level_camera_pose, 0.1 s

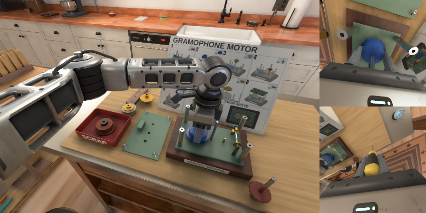R 461 130 146, 2 100 1, 84 -1 -54, 29. L 125 375 312, 0 100 0, 30 0 96, 58. Base. Head 18 41. Camera 454, 0 66 75, 100 0 0
R615532286502600501584499446029 L531594328500600500530500596058 B500500500 E500500

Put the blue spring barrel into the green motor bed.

R615532286502600501584499446019 L531596328500600500530500595048
